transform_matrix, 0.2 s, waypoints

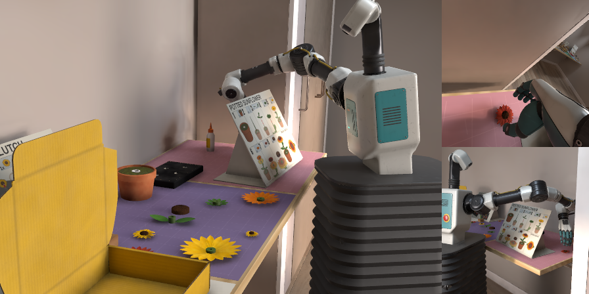R 315 -625 68, -1 -1 -100, -90 -43 1, 62, tips 15 8 124, 21 85 125, 4 85 125, -12 86 122, -28 88 109. Base. Camera 697 1645 573, -11 -96 -24, -99 11 2
matrix: 0.433 -0.901 -0.007 0.315 -0.901 -0.433 -0.010 -0.625 0.006 0.011 -1.000 0.068; gripper: 0.062; thumb: 0.015 0.008 0.124; index: 0.021 0.085 0.125; middle: 0.004 0.085 0.125; ring: -0.012 0.086 0.122; little: -0.028 0.088 0.109
base: 0.000 0.000 0.000

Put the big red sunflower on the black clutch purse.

matrix: 0.433 -0.901 -0.003 0.311 -0.901 -0.433 -0.009 -0.627 0.007 0.007 -1.000 0.068; thumb: 0.015 0.009 0.124; ring: -0.012 0.087 0.122; little: -0.027 0.088 0.109
